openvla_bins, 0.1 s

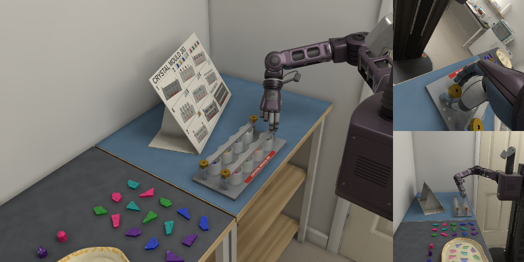R 258 -24 1211, 6 83 56, -22 56 -80, 36, tips 13 15 105, 20 64 105, 5 64 105, -8 34 55, -18 33 50. Base. Camera 759, -6 -82 -57

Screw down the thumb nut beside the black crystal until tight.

128 128 128 128 128 128 95 127 133 127 128 125 128 128 125 128 128 128 128 128 128 128 128 128 128
